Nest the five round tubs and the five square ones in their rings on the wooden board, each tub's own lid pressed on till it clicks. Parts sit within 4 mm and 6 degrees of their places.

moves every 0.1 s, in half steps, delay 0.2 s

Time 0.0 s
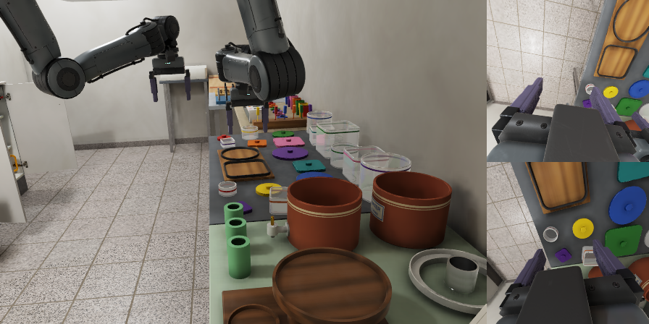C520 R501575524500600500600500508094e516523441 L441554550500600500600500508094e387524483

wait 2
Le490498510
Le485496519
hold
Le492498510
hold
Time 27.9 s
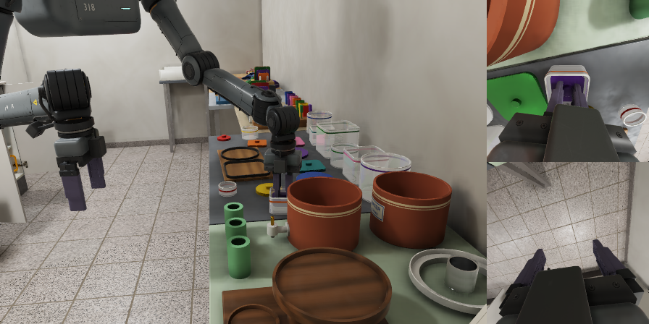C520 R419579422500600500500500400094e344541460 L524613487500600500404500530027e466529549

hold
hold
hold
L500488500
L500474500
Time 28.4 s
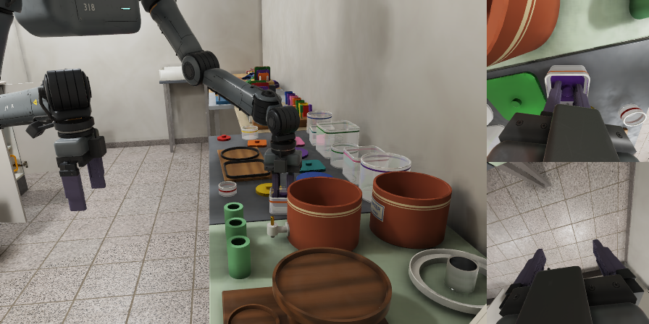C520 R419579422500600500500500400094e344541460 L524613487500600500404500530027e466529549

L500460504
L498452510500498500511
L496460522500494500500
L493474536500492500500
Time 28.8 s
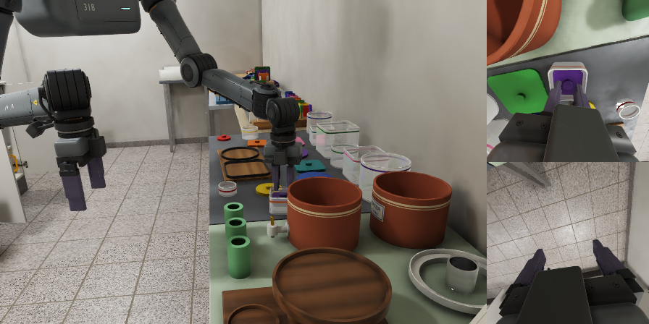C520 R419579422500600500500500400094e344541460 L524603488501600500404501528027e463532552

L489488556500488500500
L488498577500486500500
L486502593501482503500
L483502601501478503500
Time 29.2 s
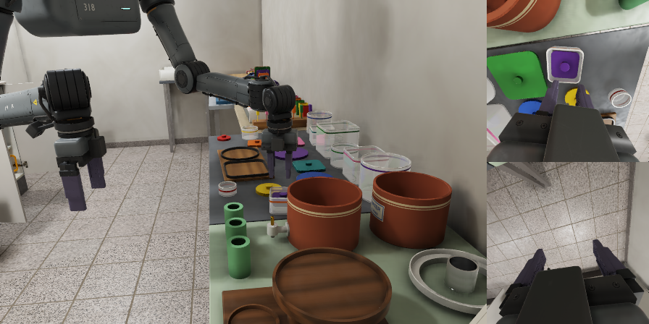C520 R419579422500600500500500400094e344541460 L522601500501600500402501521038e455539560

L481504604500478500500
L481504604500478500500
L483504605500478500500
L483502605502480501500
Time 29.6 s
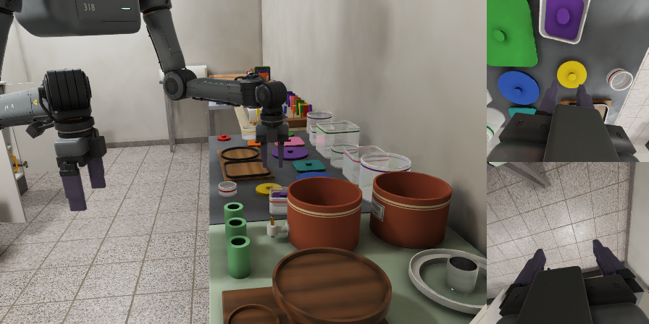C520 R419579422500600501500501400094e344541460 L518601523500600500400500504038e442545571

L483502605502478501500
L484504603500478500500
L483504605500478500500
L483502605502478501500
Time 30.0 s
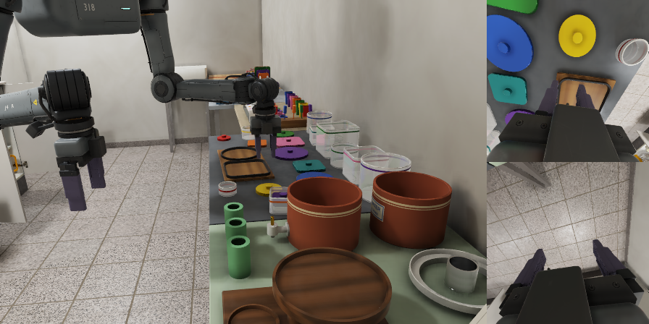C520 R419579422500600501500501400094e344541460 L514602549500600499401500485038e430547579

L483502605502478501500
L482502602500478500500
L482502602500480500500
L483502605503480499500
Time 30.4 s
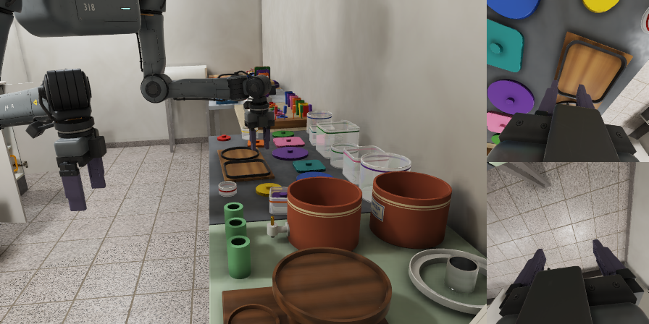C520 R419579422500600500500500400094e344541460 L510602570500600500405500470038e421547580

L483504605503478499500
L483502605500478500500
L480502604500478500500
L478502603502478501500
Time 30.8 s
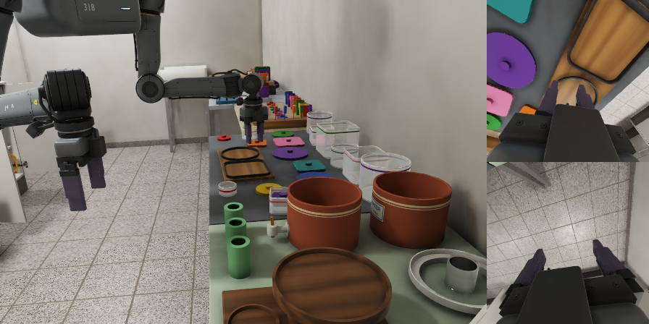C520 R419579422500600500500500400094e344541460 L506603596500600499412500453038e418547579

L470502602502478501500
L464502600500478500500
L461502596500478500500
L457502595502478501500
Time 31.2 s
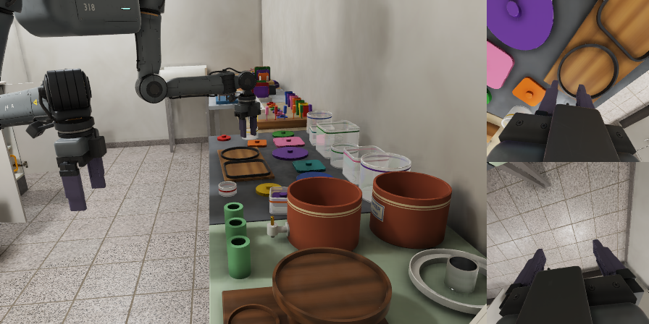C520 R419579422500600500500500400094e344541460 L498603619500600499421500439038e419547576

L455502596502478501500
L454502598502478501500
L455502596502478501500
L455500596500478500500
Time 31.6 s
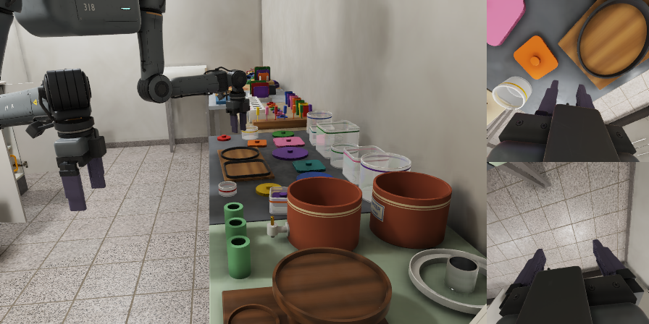C520 R419579422500600500500500400094e344541460 L488604640500600500433500426038e423547578

L453502594500480500500
L457504589502482501500
L461510579502482501500
L468516567502484501500
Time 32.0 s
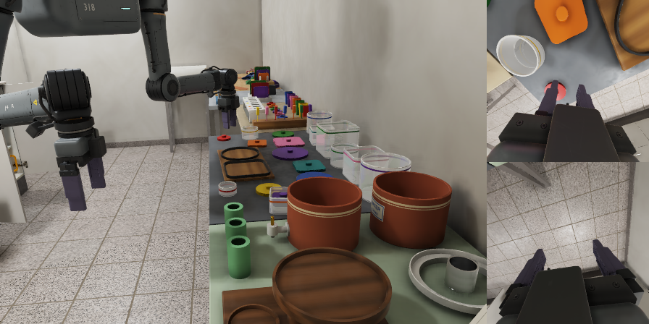C520 R419579422500600500500500400094e344541460 L479604658500600500443500418038e429547584

L478516545500488500500
L486512527500494500500
L493506512
hold
